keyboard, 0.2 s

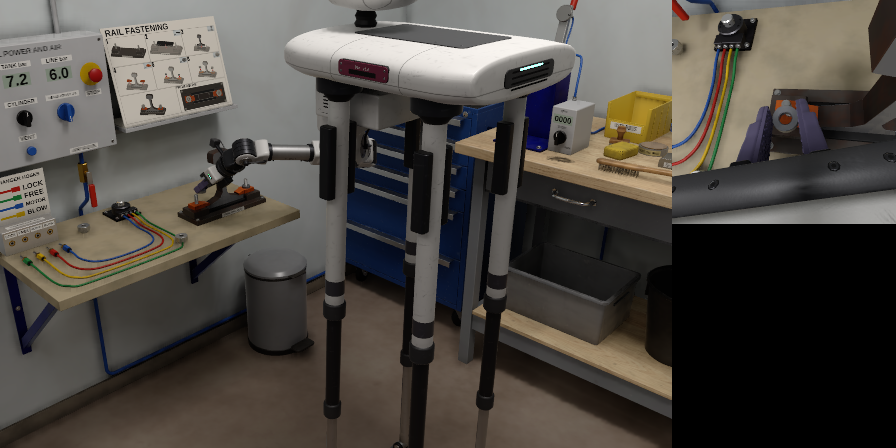R -420 770 2012, -67 64 37, 48 0 88, 26. Base. Camera 880, 0 41 91, 100 0 0

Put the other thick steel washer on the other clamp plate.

> a8 f1 w5 x26
